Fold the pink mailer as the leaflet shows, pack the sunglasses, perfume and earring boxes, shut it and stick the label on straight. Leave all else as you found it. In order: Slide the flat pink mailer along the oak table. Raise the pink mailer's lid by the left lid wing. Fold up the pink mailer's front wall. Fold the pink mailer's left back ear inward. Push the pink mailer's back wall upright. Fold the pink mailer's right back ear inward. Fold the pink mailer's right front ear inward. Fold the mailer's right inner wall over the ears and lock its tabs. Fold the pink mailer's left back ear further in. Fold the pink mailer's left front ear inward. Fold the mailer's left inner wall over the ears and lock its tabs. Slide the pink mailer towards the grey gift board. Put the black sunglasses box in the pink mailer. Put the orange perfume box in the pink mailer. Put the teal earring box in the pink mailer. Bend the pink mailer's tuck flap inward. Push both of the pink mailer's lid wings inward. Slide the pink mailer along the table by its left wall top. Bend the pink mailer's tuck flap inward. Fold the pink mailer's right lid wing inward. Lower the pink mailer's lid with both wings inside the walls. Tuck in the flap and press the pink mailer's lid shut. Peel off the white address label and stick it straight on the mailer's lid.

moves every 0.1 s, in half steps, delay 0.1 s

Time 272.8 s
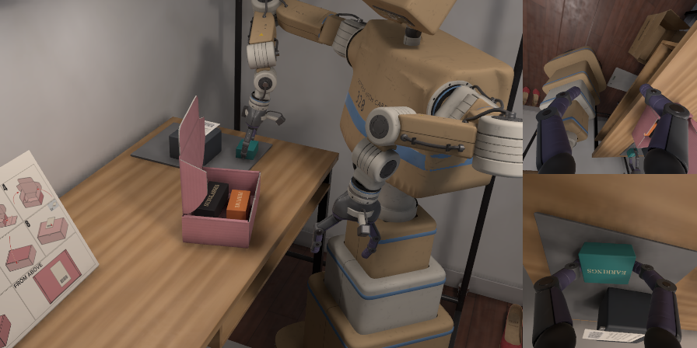C529 R496718667479598504480500402063t500456646i500535646e509622709 L548691505484598513401485492091t500554646i500447647e601609465

Rt500526495i500465489
R502492501t500524496i500467490
R502470501t500522496i500468491
R501446496500498500500t500521497i500470492
R501424481500486500500t500520497i500471492
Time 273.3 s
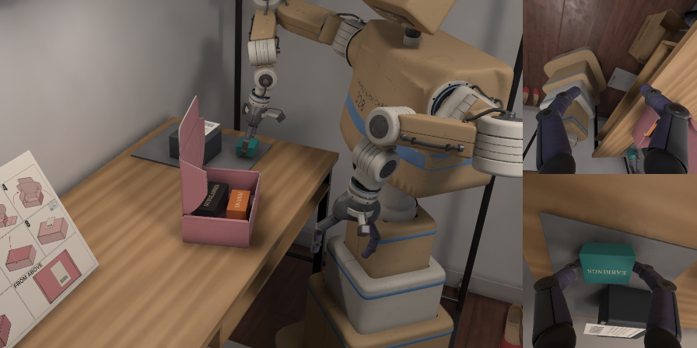C529 R496714667479598504480500402062t500456646i500535646e510621710 L548691505484598513401485492091t500554646i500447647e601609465

R500416461500470500500t500519497i500471493
R497430428500446500500i500472493e487448461
R494450397500424500500e473454436
R492464381500412500500e468466421
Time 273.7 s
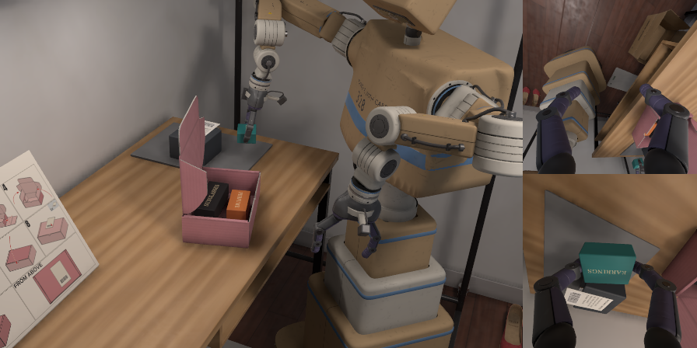C529 R495699653479598496517500401063t500456646i500536646e508609703 L548691505484598513401485492091t500554646i500447647e601609465

R491470377500412500500
R491476379500424500500
R488482375498432499500
R485492377498444499500
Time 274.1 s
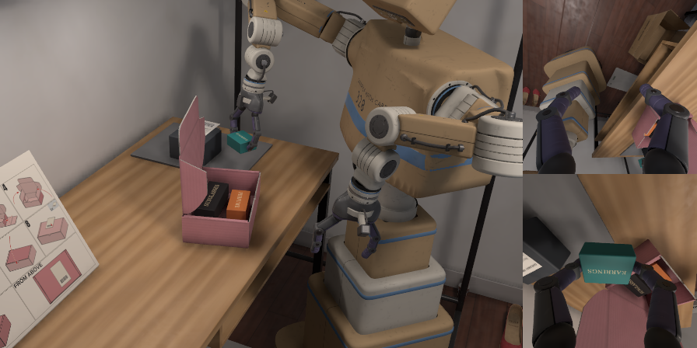C529 R493694630484598488563501423063t500456646i500536646e503605690 L548691505484598513401485492091t500554646i500447647e601609465

R483496376497452501500
R482500380497458501500
R483502382497462501500
R483502382497462501500
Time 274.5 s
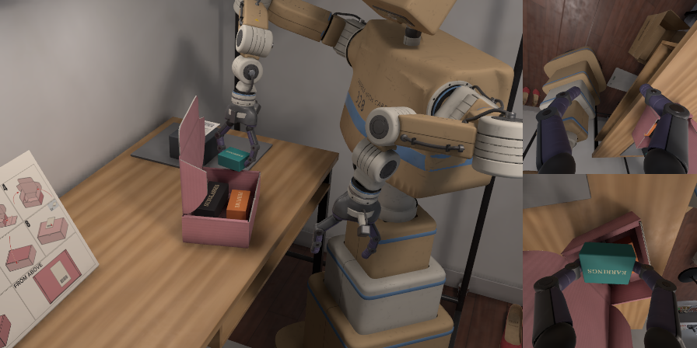C529 R489694600491598482588500453063t500456646i500536646e499606663 L548691505484598513402485492091t500554646i500447647e601609465

R481502381499462502500
R480502383499464502500
R481502388497464501500
R483502406497470503500
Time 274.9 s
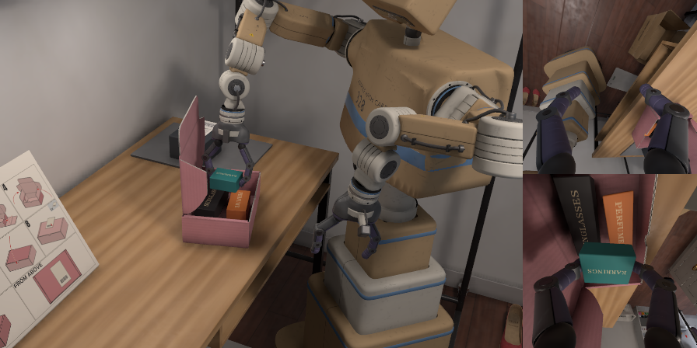C529 R485695574497598480598499480063t500456646i500536646e503610638 L548692505484598513402485492091t500554646i500447647e601609465

R485500432497478503500
R492498465499488502500
hold
hold
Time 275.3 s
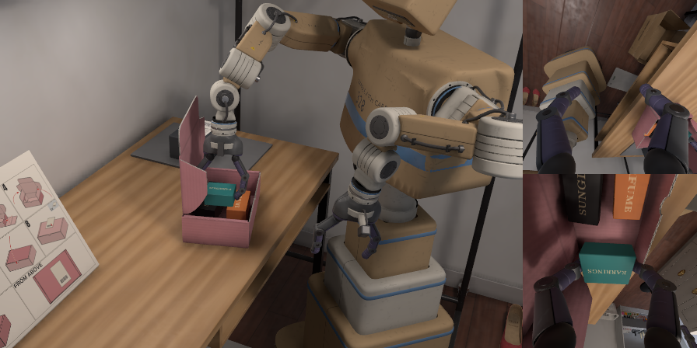C529 R483696564499598480600499490063t500456646i500536646e509612627 L548691505484598513402485492091t500554646i500447647e601609465

hold
hold
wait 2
R502498505
hold
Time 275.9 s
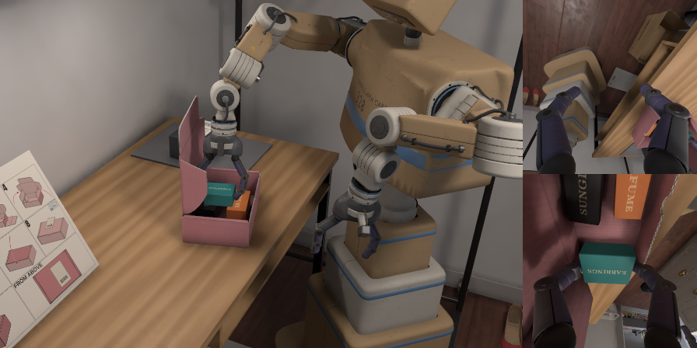C529 R483696564498598480599500490063t500456646i500536646e508612628 L548691505484598514402485492091t500554646i500447647e601609465

hold
hold
R497522503
R494548504
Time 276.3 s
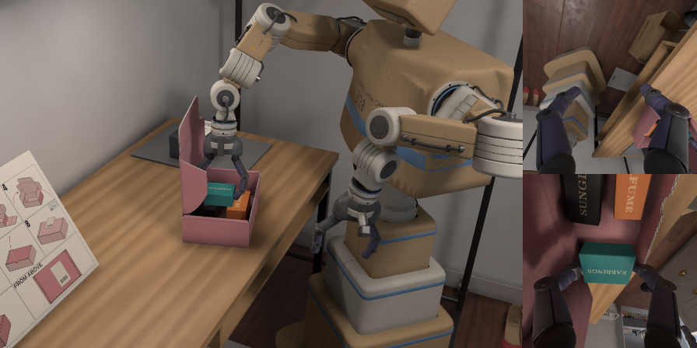C529 R483697565498598480599500490063t500456646i500536646e508614628 L548691505484598514402485492091t500554646i500447647e601609465

R496566505
R498572506
R501568503
R501560503
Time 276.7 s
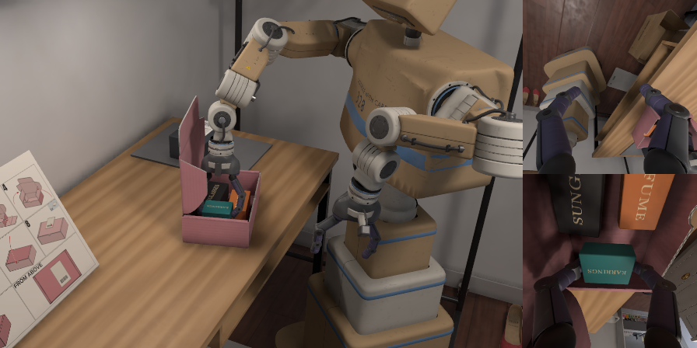C529 R482712565499598480599499490063t500456646i500536646e507624626 L548691505484598513402485492091t500554646i500447647e601609465

R501542503
R503526503
R503510503
hold
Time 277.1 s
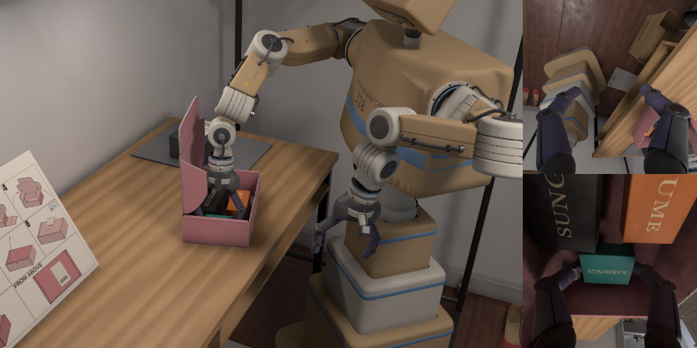C529 R482719565498598480599500490063t500456646i500536646e508629625 L548691505484598514402485492091t500554646i500447647e601609465

hold
Rt500514499i500479496
R500494504t500505500i500493499
R500492504t500499500i500501500
R503488503t500497500i500503500
R506464502t500495500i500504500e497472501
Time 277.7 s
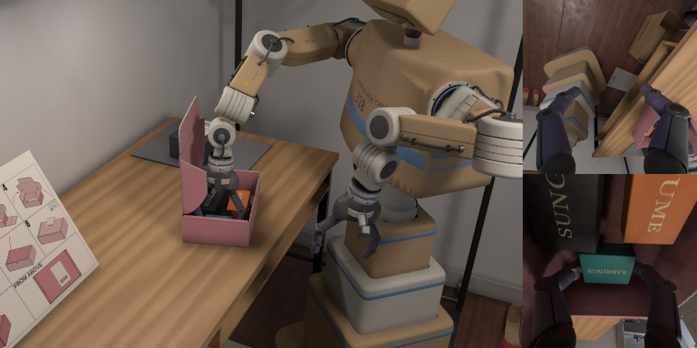C529 R481719565498598480599500490066t500455646i500537646e508628625 L548691505484598514402485492091t500554646i500447647e601609465

R509434504t500493500i500511500e499450508 Le496504500
R515404506t500495500
R523388507t500501500i500507500
R559400514i500502500
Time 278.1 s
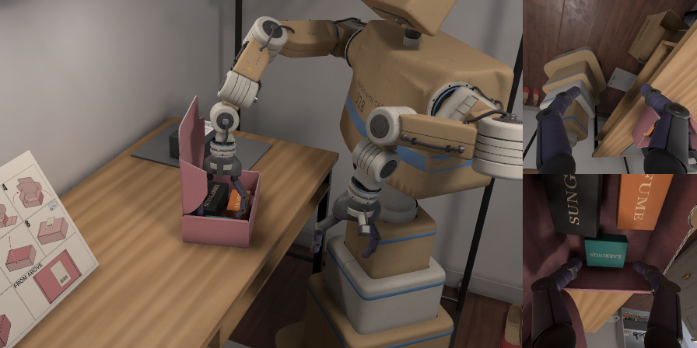C529 R483706565497598479599500490081t500448646i500546647e507618627 L548691505484598514402485492091t500554646i500447647e601609465

R586414522
R591430524
R579450522
R548474514
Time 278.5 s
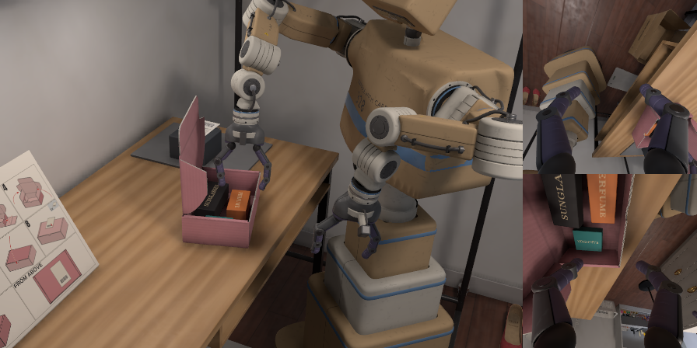C529 R499687568497598479599501490080t500451646i500548647e507603636 L548691505484598514402485492091t500554646i500447647e601609465

R519490507
hold
hold
R503498503 B500500499
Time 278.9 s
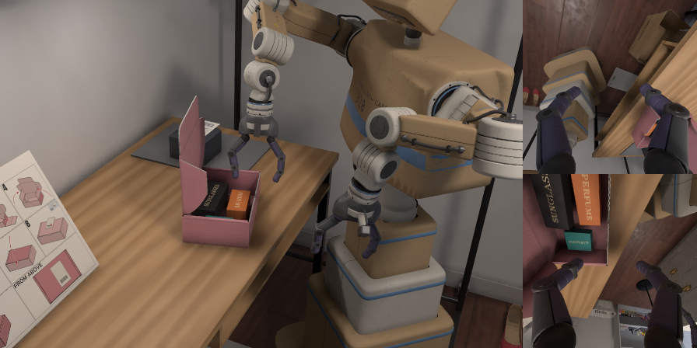C529 R503685569498598480599500490080t500451646i500548647e507602637 L548692505484598514401485492091t500554646i500447647e601609465

B501504492
B502511478
B504518462
B505525448
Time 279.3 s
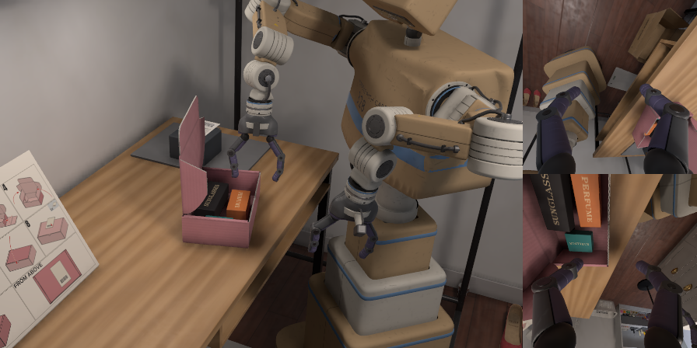C529 R502685571497598480599500486080t500451646i500548647e510602638 L544691504484598514401485496091t500554646i500447647e593609461

B506530438
B508534430
B509535427
B508534429
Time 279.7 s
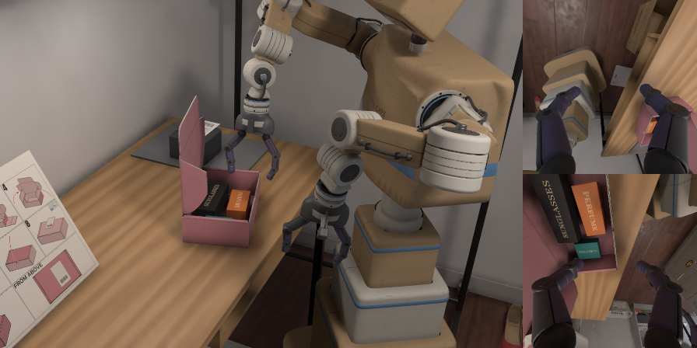C529 R499685575493598481594500467080t500451646i500548647e520602640 L528691502487598517402485514091t500554646i500447647e567609450

B507530437
B506526446
B504521458
B502513474
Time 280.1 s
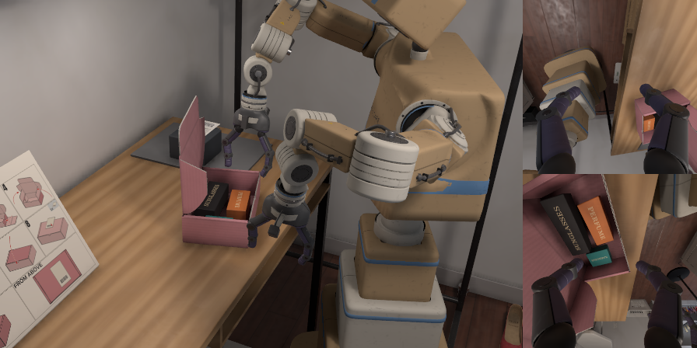C529 R497685580490598482587500451080t500451646i500548647e528602641 L512691504491598519406485531091t500554646i500447647e543609446

hold
hold
hold
hold
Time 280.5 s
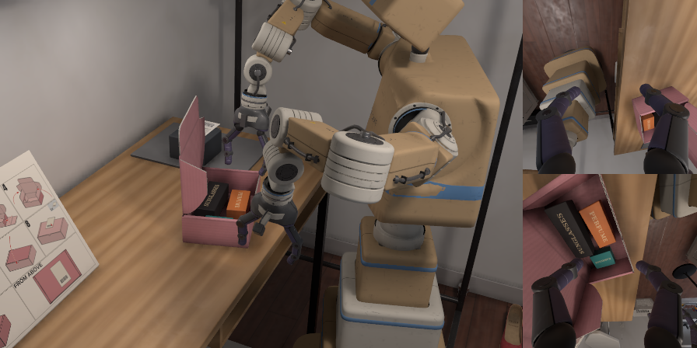C529 R497685582490598482586500449080t500451646i500548647e529602641 L510691504491598519407485534091t500554646i500447647e541609446

hold
hold
hold
R500490528491484507500t500502500i500498500 Lt500496500i500501500
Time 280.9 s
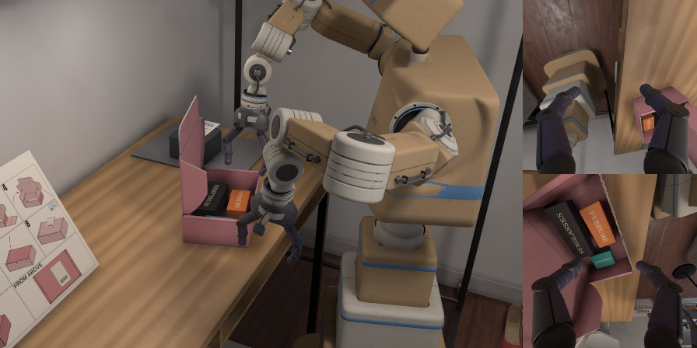C529 R496685581490598482586500449080t500451646i500548647e529602641 L510692504491598519407485534091t500554646i500447647e541609446

R498482555480466514500t500511500i500488500 Lt500495500i500504500
R497474587469446520500t500511500 Lt500495500
R493468607460432526500t500501500i500496500 L500496506500500500500i500504500
R492466617456424530500t500511498i500482497 L490498522506496496500t500499500i500504500
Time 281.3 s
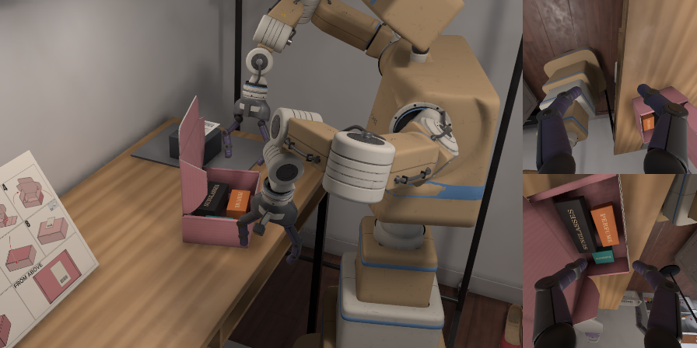C529 R495681593487592463597504475061t500461646i500539647e534605671 L510691504491598519407485534083t500549646i500450647e541609446

R489464618454422532500t500504499i500494499 L475500542514494492500t500492500i500514500
R481460617454422536500t500513498i500483497 L461504564521490489500t500499500i500504500
R469454610453426540500t500497501i500507501 L450504580525488486500t500492500i500512499
R445442593451434545500 L446504586527486485500t500504500i500494500
